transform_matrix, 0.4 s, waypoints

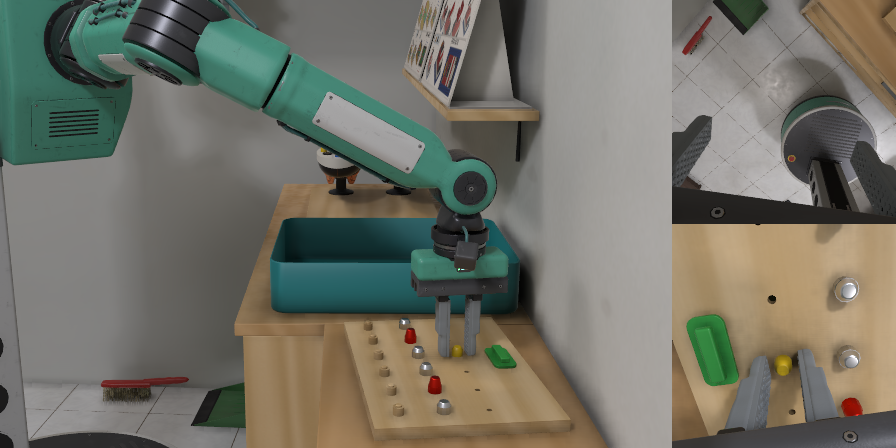R 313 -812 28, 1 -1 -100, -89 45 -1, 23. L 552 371 437, 0 0 -100, 0 -100 0, 110. Base. Camera -349 -1546 431, 53 81 -24, 84 -55 0
right matrix: -0.448 -0.894 0.005 0.313 -0.894 0.448 -0.008 -0.812 0.005 -0.008 -1.000 0.028; gripper: 0.023
left matrix: 1.000 0.000 -0.002 0.552 0.000 -1.000 0.000 0.371 -0.002 0.000 -1.000 0.437; gripper: 0.110
base: 0.000 0.000 0.000

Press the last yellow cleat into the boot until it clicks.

right matrix: -0.448 -0.894 0.005 0.313 -0.894 0.448 -0.008 -0.813 0.004 -0.008 -1.000 0.028; gripper: 0.000
left matrix: 1.000 0.000 -0.001 0.552 0.000 -1.000 -0.001 0.371 -0.001 0.001 -1.000 0.437
base: 0.000 0.000 0.001
